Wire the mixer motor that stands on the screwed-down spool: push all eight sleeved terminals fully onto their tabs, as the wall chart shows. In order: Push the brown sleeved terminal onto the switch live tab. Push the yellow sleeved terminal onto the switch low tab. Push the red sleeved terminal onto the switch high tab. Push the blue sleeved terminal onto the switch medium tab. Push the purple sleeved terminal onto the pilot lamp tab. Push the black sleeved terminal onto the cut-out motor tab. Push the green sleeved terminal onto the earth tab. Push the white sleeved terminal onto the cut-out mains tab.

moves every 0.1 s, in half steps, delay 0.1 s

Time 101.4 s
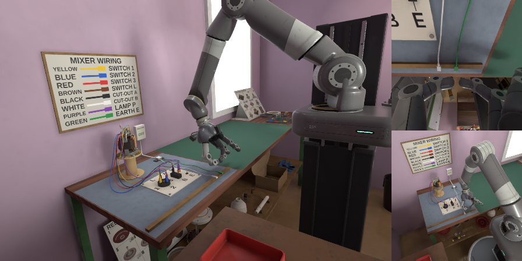C514 R518591466531593478562498578008t500483657i530625657m500514660r470625657e539443450

R500548500500502500500
R500546500
R500530500
R502516498
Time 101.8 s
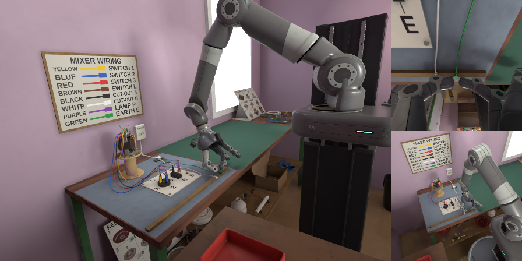C514 R518600466531593478563498578008t500483657i530625657m500514660r470625657e534449452

R500510500
hold
hold
Rt500504500m500496500
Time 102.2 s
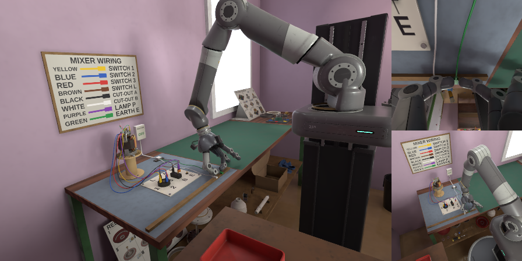C514 R518601466530593478563498578008t500483657i530625657m500514660r470625657e534450452

Rt500505500m500495500
hold
Rt500501500m500499500
Rt500501498i500499501m500496497r500498502
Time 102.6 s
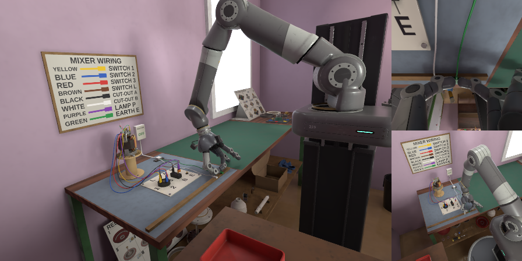C514 R518601466530593478563498578003t500486658i530625657m500512661r470625657e534450452

Rt500504497i500495504m500491495r500493506
Rt500506496i500491507m500488493
R500494500i500492507m500489494r500492506
R500484500t500507496i500492506r500492506e510490500
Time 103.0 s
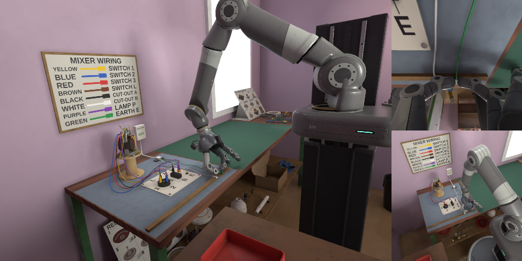C514 R518601466530593478563498578003t500485658i530617663m500511660r470618662e534450452

R500474500i500492506m500489494r500492506e515482497
R500466500i500492506r500492505e516476493
R500466498i500492505r500492505e514478493
R500474498r500492505e512484492
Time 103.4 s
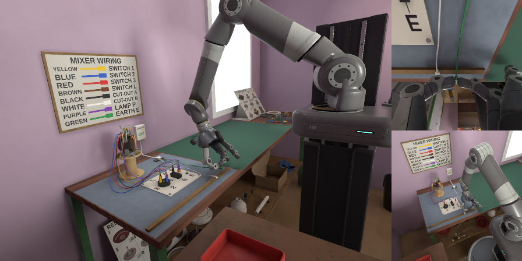C514 R517594466530593478563498578003t500485658i530609670m500511660r470608669e537445451

R500486500i500497501r500492505e507492497
Ri500496502r500492505
Ri500494503r500493503
Ri500493504
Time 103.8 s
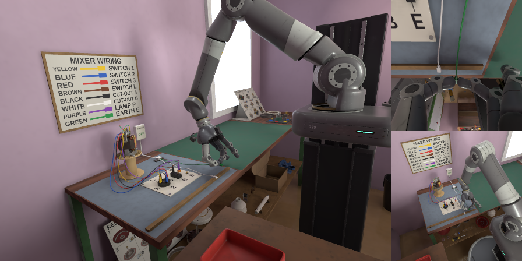C514 R517592466530593478563498578003t500485658i530603673m500511660r470599675e538444451

hold
Ri500496502r500497501
hold
hold
R498484500510498510500
